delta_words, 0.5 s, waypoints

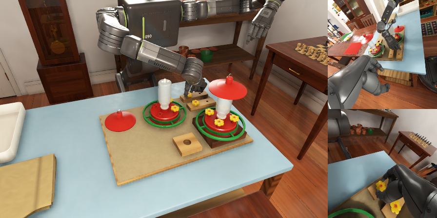R 120 559 846, -20 97 16, 62 0 79, 16, tips 15 25 124, 15 69 125, 6 43 67, -10 40 59, -21 41 54. L 394 353 977, -15 98 10, 55 0 83, 26, tips 15 -18 124, 15 -76 126, 6 -44 74, -10 -40 66, -21 -39 59. Base. Camera 1405, 1 61 79, 100 -1 0

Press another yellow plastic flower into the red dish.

R left 1 up 28 near 6 close 16t501510498i501490498m500501497r500501497l500501497 L away 1 tipaway 0 open 1t500500500i500500500m500500500r500500500l500500500 B500500500
